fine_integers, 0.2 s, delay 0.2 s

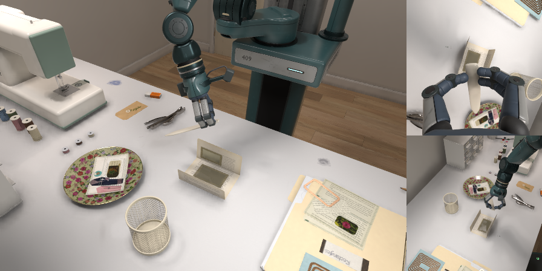R 448 7 906, 7 44 -90, 89 37 25, 13, tips 0 -16 108, 10 11 109, -10 12 109. Camera 890 267 1309, -64 -41 -65, -54 84 0
44779,717,90616,-15442,-24532,-6227,1307,0,-1620,10821,967,1073,10889,-967,1180,10922

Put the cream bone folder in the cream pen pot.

52358,3359,94757,-17671,-21265,-8502,0,0,-1442,10700,967,966,10836,-967,974,10833
